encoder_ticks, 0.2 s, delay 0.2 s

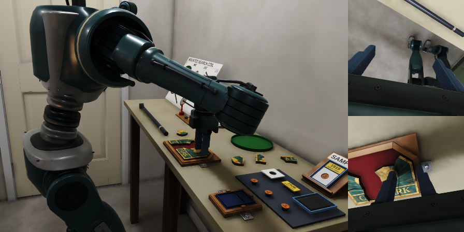R joints 54 60 -72 127 -112 90 80, 338 -223 41, 0 0 -100, -25 -97 0, 37. L joints 110 72 -83 129 -69 106 -120, 316 281 277, 1 1 -100, 0 -100 -1, 110. Torso joints 428. Base. Camera -212 -828 392, 56 78 -29, 82 -57 5
2667,2728,1227,3499,774,3070,2953,37,3300,2871,1106,3514,1265,3256,681,110,428,0,0,2048

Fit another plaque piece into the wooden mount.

2699,2725,1257,3369,818,3068,2844,71,3300,2871,1106,3514,1265,3256,681,110,428,0,0,2048
